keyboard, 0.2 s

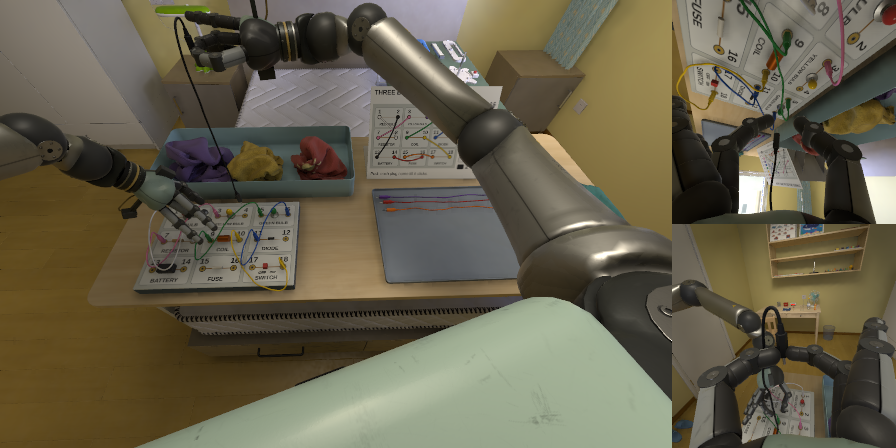R -244 189 497, -97 -1 -25, -25 0 97, 5, tips 0 -13 128, 23 91 139, 0 9 131, -23 91 138. L -342 509 421, 44 86 25, -49 0 87, 22, tips 0 21 145, 23 -102 129, 0 -19 147, -23 -99 132. Base. Head -19 54. Camera 685, 0 81 58, 100 0 0

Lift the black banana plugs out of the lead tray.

R> x5
